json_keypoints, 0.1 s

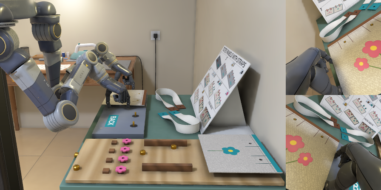R 400 110 35, 2 10 -100, 100 -1 2, 44, tips 13 7 124, 14 88 126, 6 44 73, -10 40 65, -21 39 59. L 403 350 35, 2 -10 -99, -100 1 -2, 44, tips 13 -6 124, 14 -87 125, 7 -44 73, -10 -41 65, -21 -40 58. Base. Camera 570 -1115 473, -5 95 -30, 100 5 -1
{"right": {"points": [398.4, 98.9, 154.6, 368.4, 110.9, 34.7, 432.5, 110.0, 35.7], "thumb": [13.0, 6.6, 124.4], "index": [14.0, 87.6, 125.6], "middle": [6.2, 43.6, 72.8], "ring": [-9.6, 40.4, 65.3], "little": [-21.0, 38.8, 59.1]}, "left": {"points": [401.1, 362.5, 154.5, 371.1, 350.1, 34.6, 435.4, 349.8, 35.8], "thumb": [12.7, -6.2, 124.4], "index": [13.8, -87.3, 125.3], "middle": [6.6, -43.6, 72.9], "ring": [-9.5, -40.7, 64.6], "little": [-20.9, -39.7, 58.5]}, "base": [0.0, 0.0, 0.000]}

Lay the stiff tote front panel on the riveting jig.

{"right": {"points": [399.1, 99.5, 153.5, 368.6, 111.7, 33.5, 434.0, 110.9, 34.7], "thumb": [15.4, 5.9, 124.5], "index": [15.0, 88.7, 125.7], "middle": [6.2, 43.6, 72.9], "ring": [-9.6, 40.5, 64.5], "little": [-20.7, 38.8, 59.1]}, "left": {"points": [400.6, 361.1, 152.8, 369.6, 348.5, 32.9, 435.6, 348.0, 34.1], "thumb": [15.2, -4.8, 124.5], "index": [14.8, -88.4, 125.4], "middle": [6.7, -43.7, 73.0], "little": [-21.5, -39.7, 57.7]}}
